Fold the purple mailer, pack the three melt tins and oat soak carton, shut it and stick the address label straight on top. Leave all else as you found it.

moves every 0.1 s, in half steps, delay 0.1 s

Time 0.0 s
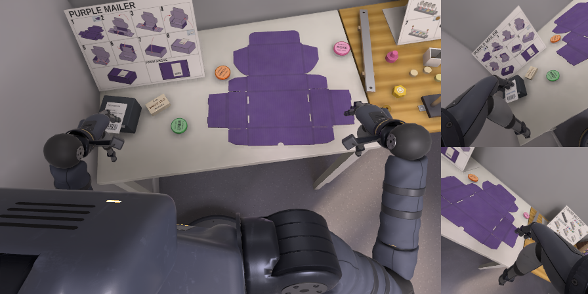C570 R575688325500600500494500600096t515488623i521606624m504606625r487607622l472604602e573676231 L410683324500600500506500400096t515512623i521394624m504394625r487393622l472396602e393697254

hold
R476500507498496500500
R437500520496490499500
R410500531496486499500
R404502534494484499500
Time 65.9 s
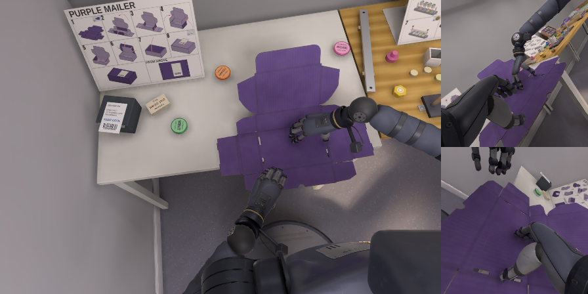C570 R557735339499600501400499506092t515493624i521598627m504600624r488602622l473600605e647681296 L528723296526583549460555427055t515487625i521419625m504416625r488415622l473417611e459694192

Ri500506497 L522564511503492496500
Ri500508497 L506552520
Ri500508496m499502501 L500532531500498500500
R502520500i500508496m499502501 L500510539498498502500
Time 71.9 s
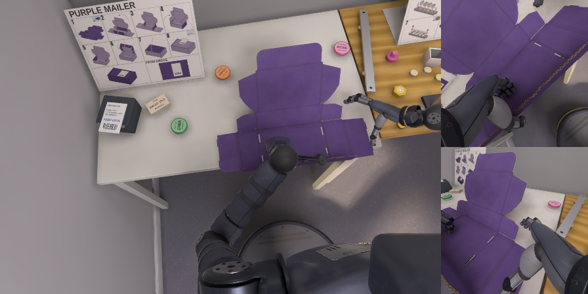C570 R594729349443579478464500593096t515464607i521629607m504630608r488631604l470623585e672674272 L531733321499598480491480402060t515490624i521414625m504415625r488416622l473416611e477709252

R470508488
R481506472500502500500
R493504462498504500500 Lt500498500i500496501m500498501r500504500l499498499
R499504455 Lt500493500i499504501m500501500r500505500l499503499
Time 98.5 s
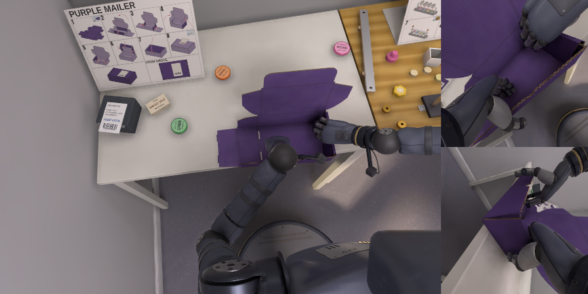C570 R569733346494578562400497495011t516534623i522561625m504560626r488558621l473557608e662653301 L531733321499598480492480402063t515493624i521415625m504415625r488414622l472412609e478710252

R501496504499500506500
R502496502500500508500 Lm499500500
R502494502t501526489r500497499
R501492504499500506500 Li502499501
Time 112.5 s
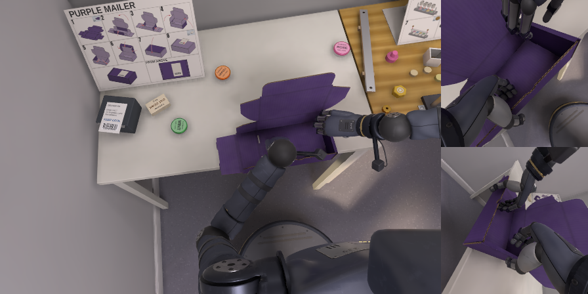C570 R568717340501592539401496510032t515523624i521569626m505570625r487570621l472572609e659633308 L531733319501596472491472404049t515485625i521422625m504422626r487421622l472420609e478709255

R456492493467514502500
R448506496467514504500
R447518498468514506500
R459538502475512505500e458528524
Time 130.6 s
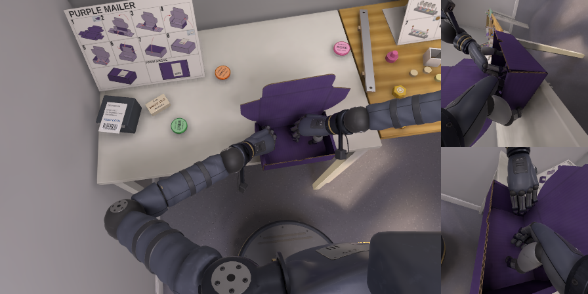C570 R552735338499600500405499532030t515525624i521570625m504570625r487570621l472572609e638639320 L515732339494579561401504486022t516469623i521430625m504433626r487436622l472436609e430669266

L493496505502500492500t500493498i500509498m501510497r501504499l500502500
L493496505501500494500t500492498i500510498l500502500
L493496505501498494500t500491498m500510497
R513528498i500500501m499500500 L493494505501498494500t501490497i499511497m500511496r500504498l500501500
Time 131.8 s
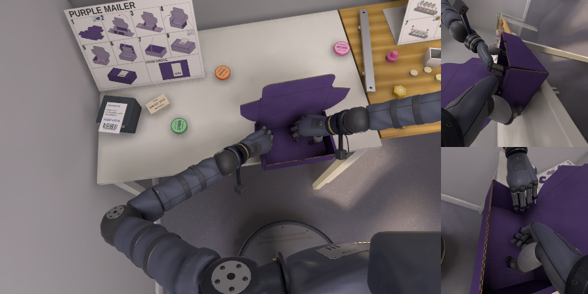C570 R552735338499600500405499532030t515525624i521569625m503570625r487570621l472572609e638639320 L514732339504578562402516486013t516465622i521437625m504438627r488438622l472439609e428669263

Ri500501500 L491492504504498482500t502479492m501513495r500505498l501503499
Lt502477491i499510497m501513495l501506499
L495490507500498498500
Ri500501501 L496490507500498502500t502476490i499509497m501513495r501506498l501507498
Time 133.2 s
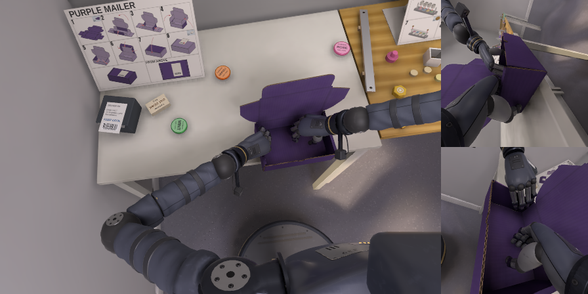C570 R552735338499600500405499532031t515525625i521571626m503570625r487570621l472572609e638639320 L513732338502575566402515486004t517463623i521445624m504443627r487440622l472439610e429672259

L502520502510496512500t501477490m501510495l502505499
Rt497484501 L501524504507496507500
L501528504
Rt498484501 L501530504502498502500t503477490m501512495r500504499l501502499
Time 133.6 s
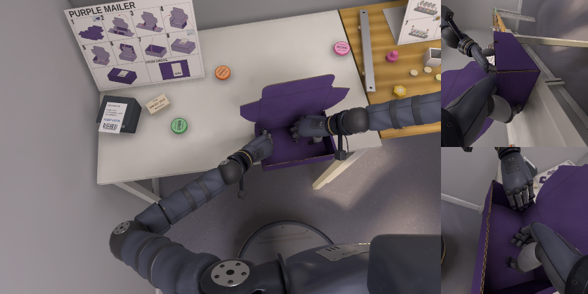C570 R552735338499600500405499532030t514525624i521570626m503570625r487570621l472572609e638639320 L514733338494568573402508484004t515463623i521445624m504443627r488442622l471441610e432679255

L499536504
L499538504502498500500
Rt499484501
L499536506502500502500
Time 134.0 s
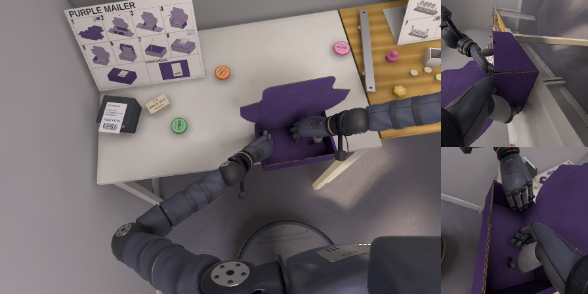C570 R552735338499600501405499532030t514525624i521570626m503570625r487570621l472572609e638639320 L514733338494568573402508484004t514463623i521445624m504444627r487442622l471441609e432679255

Rt500484501
hold
hold
Re519534487
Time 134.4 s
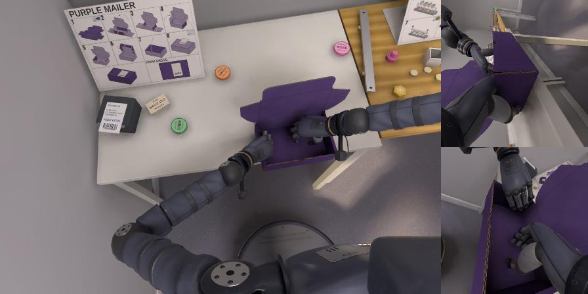C570 R552735338498600501405498532031t514524623i521570625m503570625r487570621l472572609e638640320 L514733338494568573402508484004t513463623i521445624m504444627r487442622l471441609e432679255

Rt501484502e529552479
Rt501485502e532562474
Re530562471
Re526562471
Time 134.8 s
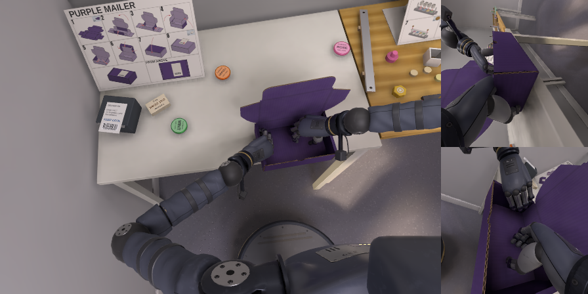C570 R552735338499600501405498532031t514524624i521570625m503570625r487570621l472572609e644648316 L514733338494568573402508484004t513463623i521445624m504444627r487442622l471441609e432679255

Rt501485502e522560470
hold
hold
Rt501484502
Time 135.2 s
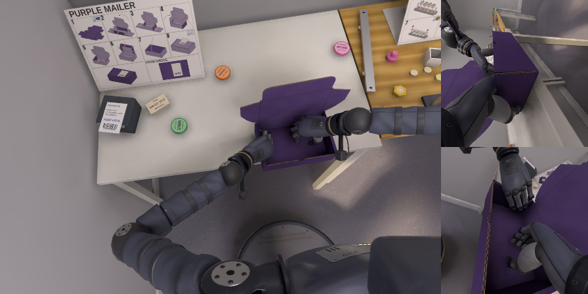C570 R552735338499600501405498532030t515525624i521570626m503570625r487570621l472572609e646655313 L514733338494568573402508484004t513463622i521445624m504444627r487442622l471441609e432679255

hold
Ri499499499
L499534506
R512526502 L499526506500500502500
R512522500i500501500 L499516506496500501500
R512518500i501501501 L500508508494500499500
R510516502 L500502510494500499500
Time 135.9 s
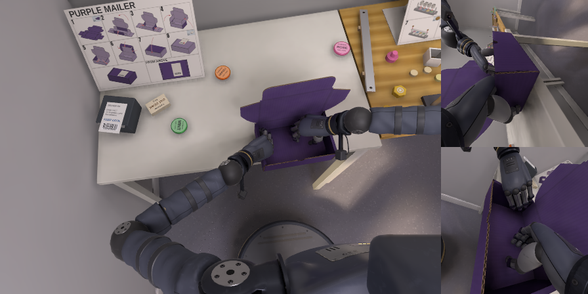C570 R552735338499600501405499532029t516525624i520569625m503570625r487570621l472572609e646655313 L514733338494570571401507484004t514463622i521445624m504444627r487442622l471441609e431678256

R505516513 L496502522
R501516527500502500500 L493504535500502500500
R500518533 L489504543
R497518534500502500500t496495501 L487504544
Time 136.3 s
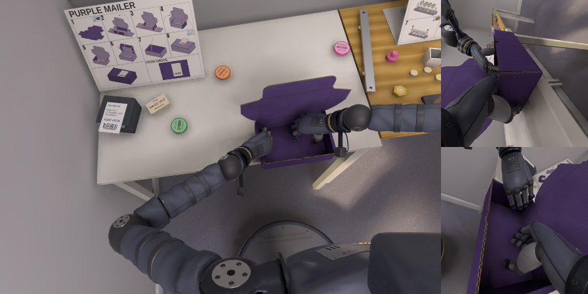C570 R552735341499600500406499533039t518516625i521570626m503570625r487570621l472572609e645654314 L513733341495572570401507486004t515463623i522445624m504444627r488442622l472441609e431675260

R497518534500502500500t496497501 L487504544500500498500
R497518536500502500500t495500500 L487504542
R497518536t496502500l499501501 L487504542498500500500
R497518536502502500500t496504499 L487504542498502500500
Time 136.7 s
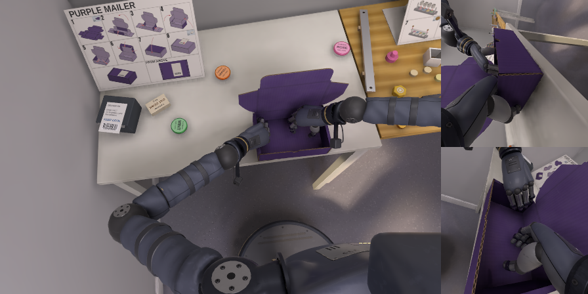C570 R550735348500600500406500535041t516514626i521570626m503570625r487570621l473572609e640653316 L511733349496571570401507487004t514463623i522445624m504444627r488442622l472441609e432671268

R499518536t496505499 L489504543t503477491m501512494r500505498l499502500
R499518535500502502500t495507499l499500500 L490504539500500498500
R500524522t495507499 L495504527
R502528509t495509499
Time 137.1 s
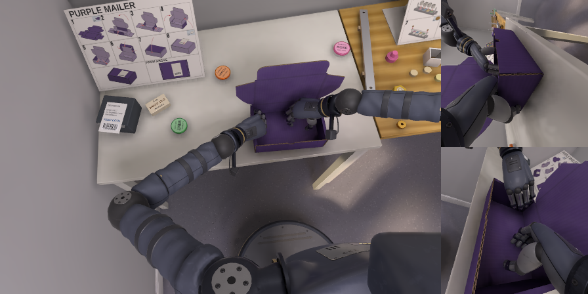C570 R549735355500600499407500537039t516516625i521570626m503570625r487570621l473573610e637654318 L509733356497571570401507489004t514463623i522445624m504444627r487442622l472441609e433667273

Rt495510499
R504530503t495511498
Rt494512498
Rt494514498i499499500
Rt494516498
R505530503502498500500t494517497
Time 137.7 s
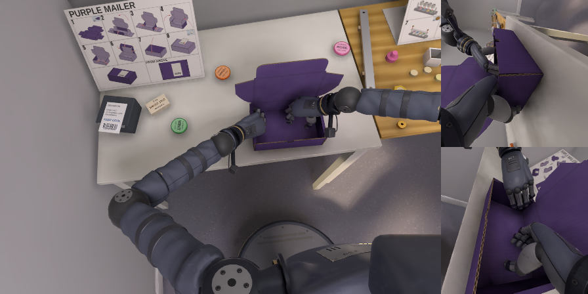C570 R549735355500600499407500537039t516517625i521570625m503570625r487570621l472573610e637654318 L509733357497571570401507488004t514464623i522445624m504444627r487442622l472441609e433667273

Rt494518497i500498500
Rt495518497 L500504508
hold
R505528503t499511498
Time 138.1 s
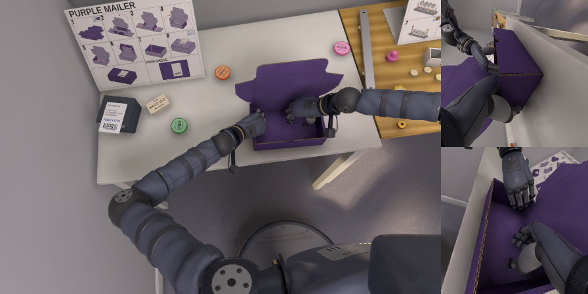C570 R548735355499600500407499536028t511527623i521570625m503570625r487570621l472573610e637654317 L509733357497571570401507488004t514464623i522445624m504444627r487442622l472441609e433667273

Rt501508499
Rt502504499m501500500
Rt503500500l500500499
Rt504498501i500501501m501501501 Lt502476489i499509496m500511494l499503500e504516491
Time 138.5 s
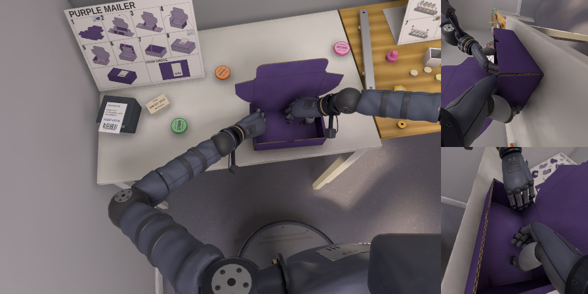C570 R548735355498600501407498536021t510533622i521569625m504569625r487570621l472573610e637654317 L509733357497571570401507488004t514464623i522445624m504444627r487442622l472441609e433667273

Rt505497502 Le506530481
Rt506495502m500501501 L501504506e507536477
Rt506493502i499502500 Ll500504499e509538475
Rt507491502 Le513542474
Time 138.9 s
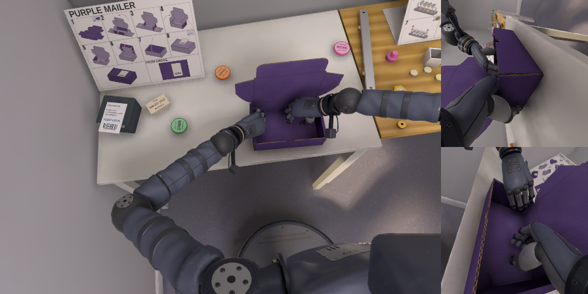C570 R548735355498600501407497536021t511533623i522568625m505569625r487570621l474571609e637654317 L509733357497571570401507488004t514464623i521445624m504444627r487442622l471441610e434673269

Rt508490502l498502501 Le516544471
Rt508488503i499502501m499502501 L501504506e520548469
Rt509487503i499502501 Le525552468
Rt508487503i500502501 L501504506e529554467
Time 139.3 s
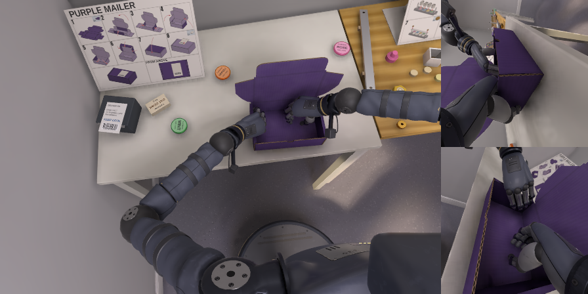C570 R548735355498600502407498536024t514530623i520569625m504569625r487570621l473573609e637654317 L509733357497571570401507488004t514464623i521445624m504444627r487442622l471442610e438682263

Rt508486503l498501500 Le535554466
Rt508485503i500503501 Le536546471
Rt508483502l497501500
Rt508482502m500502500
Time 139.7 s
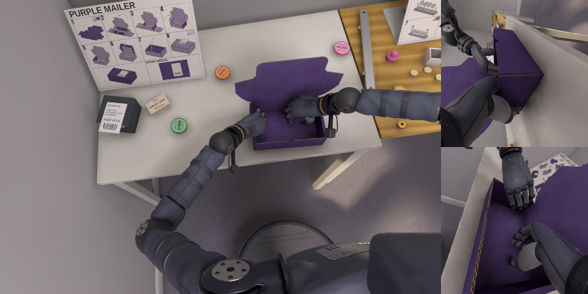C570 R548735356498600502407498536025t515529623i521569625m504570626r487570621l473573610e637654317 L509733357497571570401507489004t514464623i521446624m504444627r487442622l471442610e444691257

Rt507482502i500504500
Rl497501499
Rt504486502m500499500
Rt503488502e502524492
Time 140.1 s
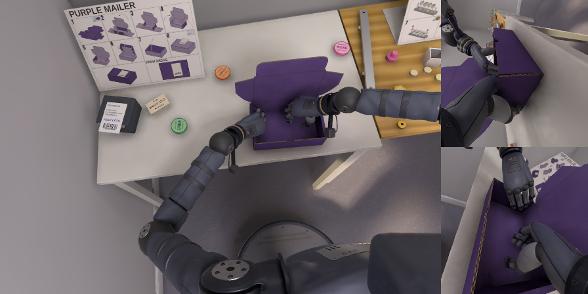C570 R548735355499600501407499536034t518522624i521571625m504571626r487570621l473572609e637654317 L509733357497571570401506489004t514464623i521445624m504444627r487442622l471442610e444691257

Rt502490502e510544482
Rt501493501i501500500e511558474
Rt500495501i500498500e510562469
Rt499497501e509562467
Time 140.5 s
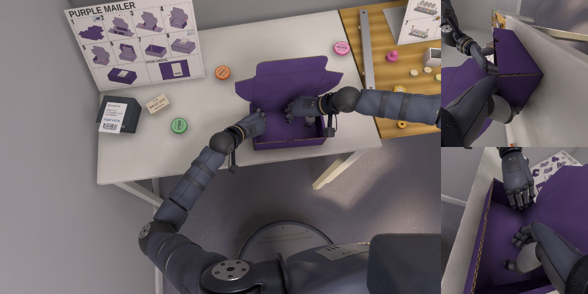C570 R548735355500600500407500536040t519517625i521572626m504570626r487570621l472572609e638662314 L509733357497571570401507488004t514464623i521445624m504444627r487442622l471442610e444691257

Rt498499501i500498500e505562466
Rt498500500e503560466
Rt498501500l498501501e499560463
Rt497502500e495560462 Li499508497m501510495r501504499l500504499
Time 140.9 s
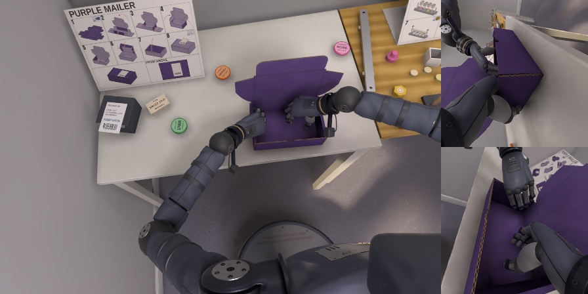C570 R548735355500600500407500536038t518517626i521570626m504570626r487570621l471573609e638673308 L509733357497571570401507488004t514464623i521445624m504444627r487442622l471442610e444691257

Rt496504500l499500501e495552466
Rt496505499l500499500
Rt495506499
Rt495507499l501499500
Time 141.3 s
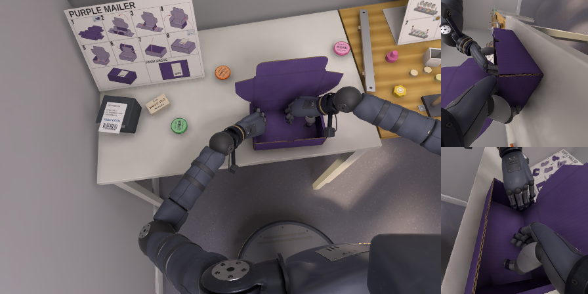C570 R548735355500600500407500536037t518518625i521570626m504570626r487570621l471574610e637678305 L509733357497571570401507488004t514464623i521445624m504444627r488442622l471442610e444691257

Rt495508499i500499500l501499500
Rt494509499
Rt494510499l501500500 L501504506498500500500t501486495i500504498m500505497r500502499l500502500
Rt493511498 L500500508498502500500t500499500i500501500m500501500r500501500l500501500
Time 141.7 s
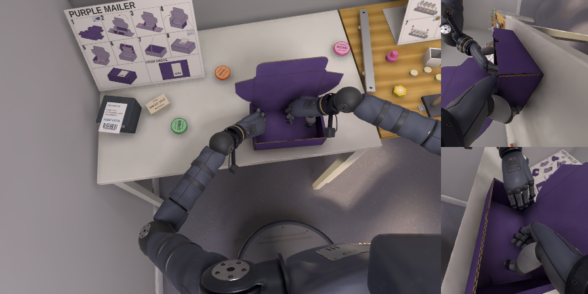C570 R548735355500600500407500537037t517518625i521571626m504570625r487570621l472572610e637678305 L509733357496571570401506489004t514464623i521445624m504444627r488442622l471442610e444691257

Rt493512498 L498496508498504500500t500501500i500499500m500499500r500499500l500498500
Rt493513498 L498492508498504500500t500502500i500497500m500497500r500497500l500498500
Rt492514497 L498488508494500499500t499503500i500496500m500496500r500496500l499496500
Rt492515497i500497499 L500482500486496499500t500507500i500492500m500490499r500491500l501494499
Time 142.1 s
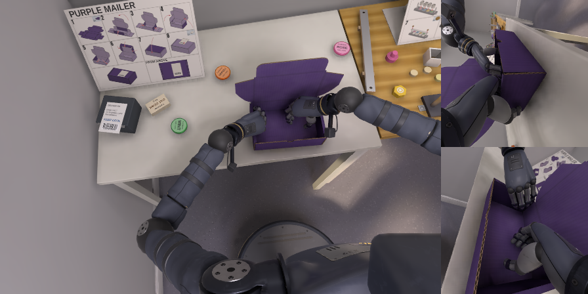C570 R549735355500600500407500537036t516520625i521571626m504570625r487570621l472573610e637678305 L509730357498573568401506491011t514467623i521442624m504441627r487440622l471440610e443689259

Rt493515497m501499499 L503474495478490498500t500510501i500489501m500489499r500491499l500488499
L504468491474486499500t501507501m500491499r500492499
Ri500498500 L504464489470484498500i500494501l500493500
Rt499504500m500500501 L502460490470484498500
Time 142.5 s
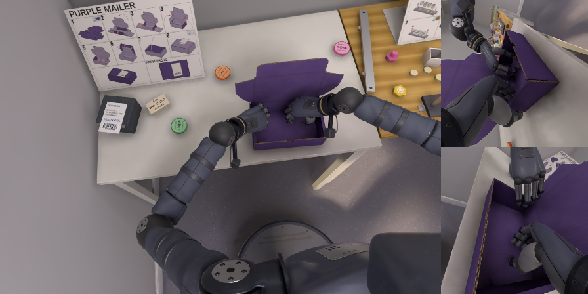C570 R548735355498600500407498536024t510531622i521570625m505569624r487570621l472573610e638678305 L510724354493584554402505481030t514476624i521432625m504430626r487430621l472428609e443688263

Rt501501501m499501501 L502464490470484498500t501506500i500493500m500494499r500494500l501494500
Rt502498501 L502468492472484496500t500507500i500493500m500494500r500493500l500494500
Rt503496502i499499501 L495472495475482493500t500506500l500495500
Rt504494502 L486478497477480491500t500506500i500494500m500494500r500494500l500494500
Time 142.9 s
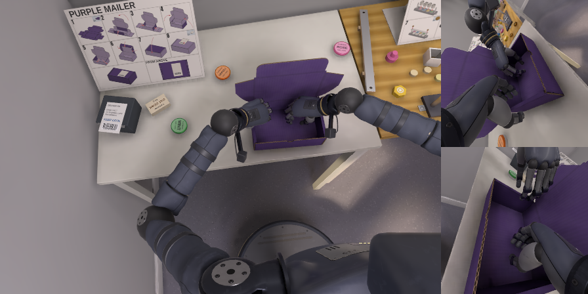C570 R548735355498600501407498536022t510532622i521569625m504569625r487570621l473573610e638678305 L510716351491593535405503468043t515482624i521425625m504424626r487423621l472422609e444686267

Rt505493502 L478484500478476489500t500505500
Rt506492502 L473488501480474486500
Rt507490502l500500499 L469490502481474484500e494502489
Rt508489503i499501501m500501501 L469492504483474484500
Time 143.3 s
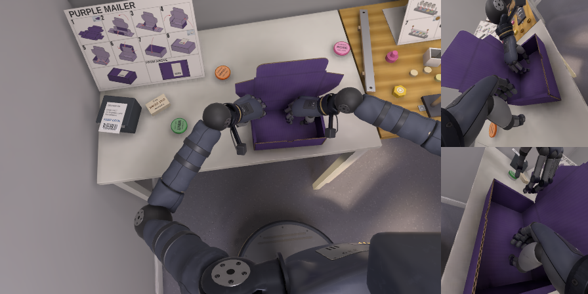C570 R548735355498600501407497536023t511531623i521568625m504570625r487570621l473572609e638678305 L504713349496598519413506450052t515487624i521420625m504420625r487420621l473417609e442685266

Rt509488503i499502501 L469494504482474486500
Rt509487502m500501500 L469494504482476486500
Rt508487502i500502500m500501500l498502500 L467494504483476484500
Rt507488502i500503500 L467494504483474484500
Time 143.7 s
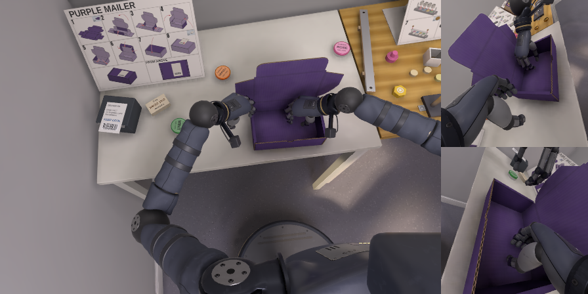C570 R548735355498600501407498536029t516526624i520568626m504570626r487570621l474572609e638678305 L498711348505600507425508434052t515487624i521420625m504420625r487420621l473417609e440684264

Rt506489502 L469494502482474486500
Rt504490502i500503500m500499500l498501501 L469494502482474486500
L467494504483474484500
Rt501493501l498500501 L467494504483474484500
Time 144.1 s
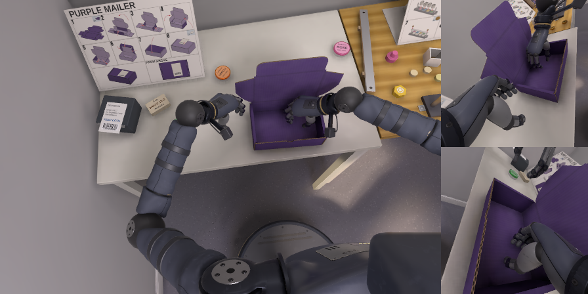C570 R548735355499600501407499536034t519522625i520570626m504571626r487570621l473573609e637678305 L492709348514599497438507422052t515487624i521420625m504420625r487420621l473417609e439684262

Rt500494501i501501500 L466494505481474484500t500501500i500498500m500498500r500498500l500498500
Rt499495501 L467494510481474482500
Rt498496501i501500500 L470496516484474480500t500502500i500498500
Rt497497501l498499499 L479498524485478481500
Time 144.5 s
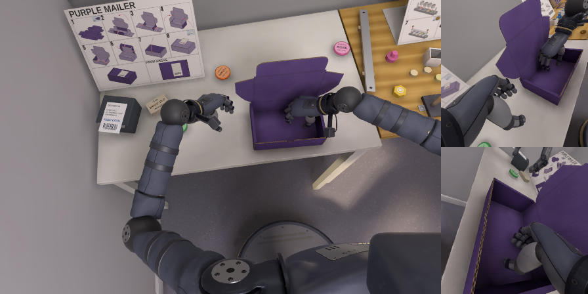C570 R548735355500600501407500536036t519520625i521571625m504570626r487570621l472573610e637678305 L485707348530595488458502409055t515488624i521419625m504418625r487418621l473415609e437683260

Rt497498501 L487500536488482479500
Rt496499501i500499500 L495502548490484478500
Rt496499500m500500499 L500504559491484476500
Rt496500500l499501500 L503506568491484474500
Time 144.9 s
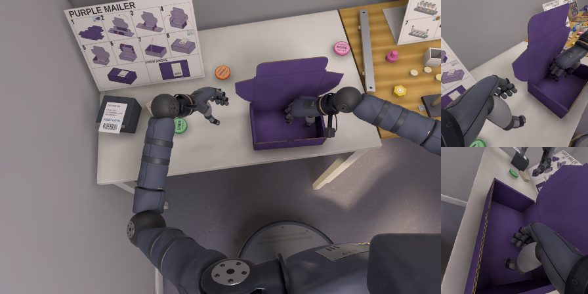C570 R548735355500600500407500536035t518521625i522571625m504570626r487570621l472572609e637678305 L483706355545588486468501405056t515489624i521418625m504418625r487418621l473415609e439683263

Rt496500500 L502508572493484472500
Rt495501500i499499500 L502508572493484472500
Rm500500501 L504508570491484472500
Rt494502500l500500501 L504508570491484472500
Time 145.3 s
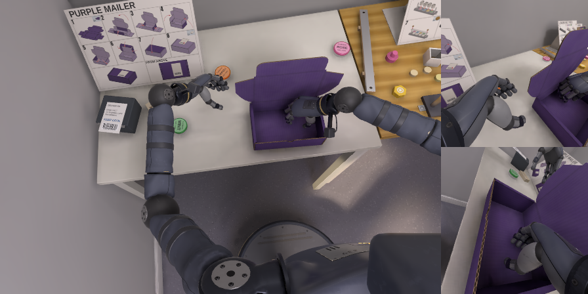C570 R548735355500600500407500536034t517521625i521571625m504570625r487570621l471572609e637678305 L485707371567574488481501402056t515489624i521418625m504418625r487418621l473415609e449684276

Rt494503500 L512510564493486474500
Ri500498500l501500500 L529510547496488481500
Rt494504500 L545512529497490485500t500499500
Rt493505500 L555512519498492487500
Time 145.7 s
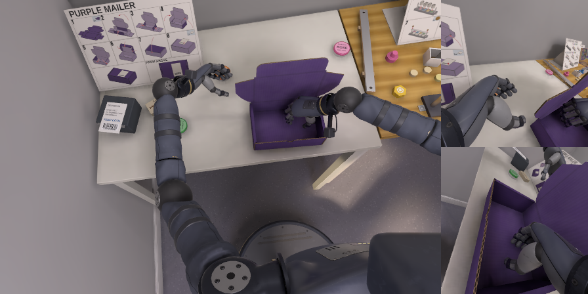C570 R548735355500600500407500537034t517521625i521570626m504570625r487570621l472572609e637678305 L491707381578561491490499401056t515489624i521418625m504418625r487418621l473415609e457684283

L556512505498500489500
Rt493505500 L544510484499512494500
Rt493505499 L531508469498524498500
L524504464498530498500t501501500
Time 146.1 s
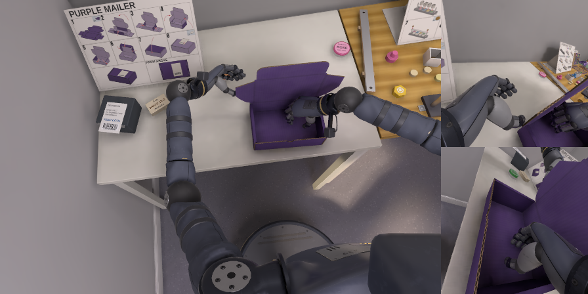C570 R548735355500600500407500537032t517522625i521569625m504570626r487570621l472573609e637678305 L500708378581557487485500401055t514487624i521418625m504418625r487418621l473415609e460687282

Rt492505499i500501500 L524502470498532500500i500501500m500501500l500501500
Rt492506499 L527502479500534500500t502503500
L530500484500534500500t504504500r500501500l500501500
Rt492506498m501501499 L530500484498532500500m500501500
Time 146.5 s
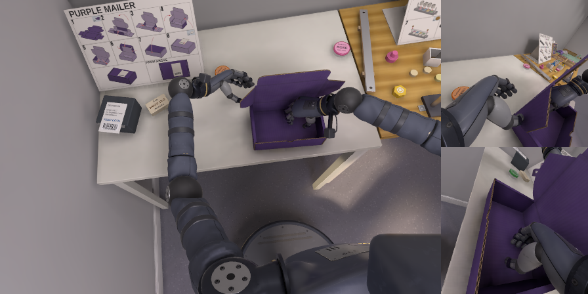C570 R548735354500600500407500537032t516522625i521569625m504570625r487570621l473572609e637678305 L505708370575557466459500409051t512484624i521419625m504419625r487418621l473416609e462684287

L531500486498522500500t504500500i500501500r500504500l500504500
L535502489498502502500t503492500i500505500m500502500
Rt492507499m500500501 L532502492498486502500t503483498i499508499m500504499r500505500l500505500
Ri501501500 L525502495498478500500t504474495i499513499m500507499r500504500
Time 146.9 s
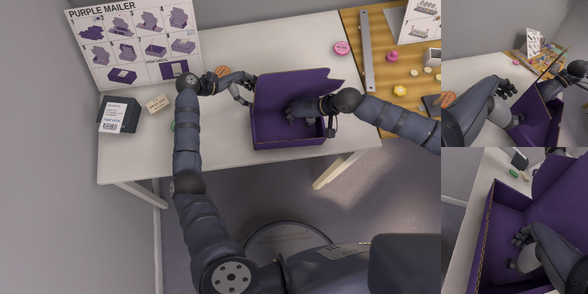C570 R548735354500600500407500537033t516522624i521569625m505571625r487570621l473573609e637678305 L512707366573557462454499411042t513479623i521423625m504421625r487422621l473421609e464686286

Rt492508499 L518504502500474500500t503482496i500509499r500504500l500503500
Rm499499500 L517504505500468500500t502492499m500505500r500505500l500505500
Ri500501501 L517504507498466500500t501497500i500505499m500504500r500506500l500507500
L515504507498468498500t502496500i500505500m500504500r500506500e490524459
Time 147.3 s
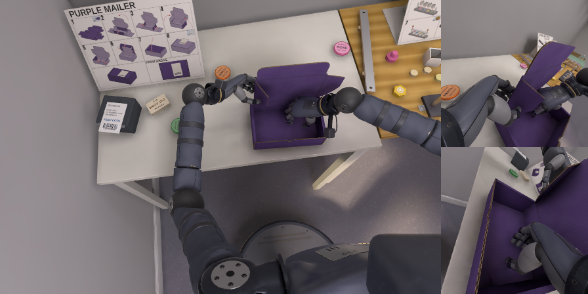C570 R548735355500600500407500537030t512525624i521569625m504570625r487570621l472573609e637678305 L515707366579557478474499403023t514467622i521431624m504428624r487428621l473426609e462693276

Rt497505499 L511502508500472498500t502495500i500505500m500504500r500505500l500504500
Rt499504500i500502501 L509502508500474500500t503493499i500505500m500504500r500504500l500503500
Rt500503500i500503500 L508504510500474500500t503492498i500506499m500504500r500503500l500504500
Rt501503500 L508504510500474500500t503491497i500507498m500504499r500504500l500504500
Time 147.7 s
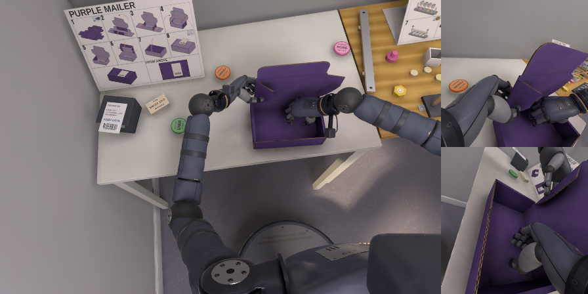C570 R548735355499600500407499536028t511526624i521569625m504570625r487570621l472573609e638678305 L516707367582557492491499400015t514463622i521435624m504432624r487433621l473431609e460695271

Rt502502500 L508504512500476498500t502491497i500507498m500504499l500504500
Rt502501501 L506502511500476498500t502491498i500506499r500503500
Rt503500501 L504502509500480500500t502492498i500506499m500503500
Rt503499501i499502501 Lt502492498i500506499m500503500r500502500l500502500
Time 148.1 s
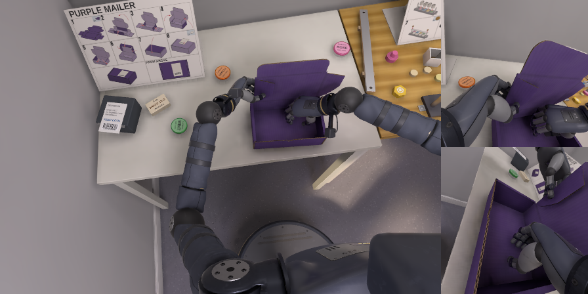C570 R549735355500600501407499536028t512527624i522570625m504570625r487570621l472573609e638678305 L517707369582557507509499400005t514458620i521440623m504436623r487437621l473435609e461698266

Rt504499501i499501501m501501500 L505502507t502490497i500509498m501504500r500503500l500503500
Rt504498501 Lt502489496i500510497m501504499
Rt505498501 Lt502487495i500511497m500505499r500504499l500503500
L503504507498504500500t501492497i500506498m500502499r500502499l500501500
